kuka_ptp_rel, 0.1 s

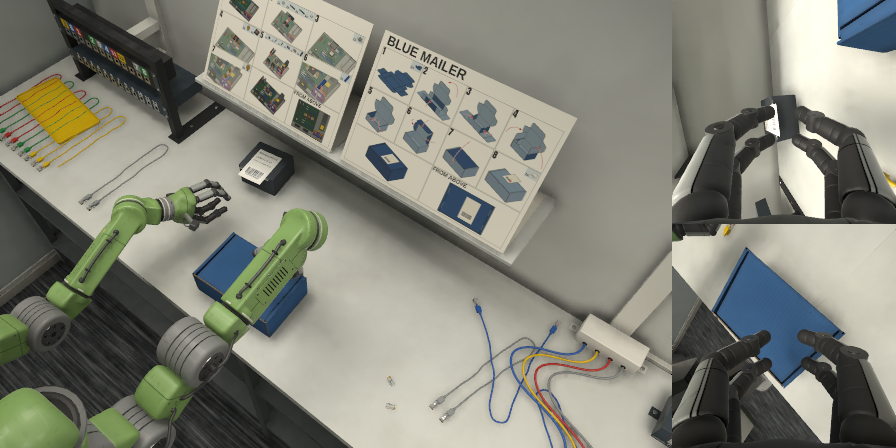R joints 3 32 71 1 72 -131 100, 630 -123 1012, -1 40 -92, 65 -69 -31, 29, tips 19 -22 147, 18 23 147, -18 28 147, -18 -23 147. L joints 3 -2 46 65 40 -57 -9, 735 147 966, 86 -28 -44, -42 11 -90, 21, tips 19 19 146, 18 -18 147, -18 -18 146, -18 18 146. Torso joints 691. Base. Camera 131 -666 2168, 48 35 -81, 58 -81 0

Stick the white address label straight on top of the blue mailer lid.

R: PTP_REL {A1 0.63, A2 0.87, A3 -0.92, A4 0.23, A5 -0.15, A6 -0.01, A7 3.16}
R: GRIP(22.3)
R: SET_thumb({thumb_x 0.0, thumb_y 2.4, thumb_z 0.0})
R: SET_index({index_x 0.0, index_y -3.3, index_z 0.0})
R: SET_middle({middle_x 0.0, middle_y -0.9, middle_z 0.2})
R: SET_ring({ring_x 0.0, ring_y 3.3, ring_z 0.0})
L: PTP_REL {A1 -2.13, A2 2.72, A3 -1.70, A4 -2.89, A5 -10.09, A6 5.15, A7 7.61}
L: GRIP(22.2)
